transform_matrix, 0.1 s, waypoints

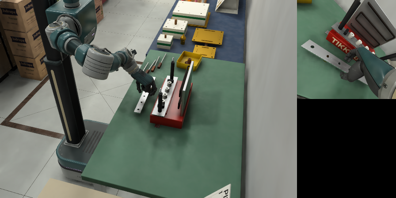R 430 -72 33, 1 -2 -100, 100 0 1, 44, tips 15 17 124, 23 76 125, 6 76 125, -10 41 65, -22 40 59. Base. Camera 733 -1131 918, -20 74 -65, 96 27 1
matrix: 0.004 1.000 0.010 0.430 1.000 -0.004 -0.019 -0.072 -0.019 0.010 -1.000 0.033; gripper: 0.044; thumb: 0.015 0.017 0.124; index: 0.023 0.076 0.125; middle: 0.006 0.076 0.125; ring: -0.010 0.041 0.065; little: -0.022 0.040 0.059
base: 0.000 0.000 0.000

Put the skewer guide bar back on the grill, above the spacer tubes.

matrix: 0.004 1.000 0.009 0.431 1.000 -0.004 -0.011 -0.071 -0.011 0.009 -1.000 0.024; gripper: 0.039; thumb: 0.015 0.020 0.124; index: 0.024 0.073 0.125; middle: 0.006 0.072 0.125; ring: -0.010 0.041 0.066; little: -0.021 0.039 0.058
base: 0.000 -0.001 0.000
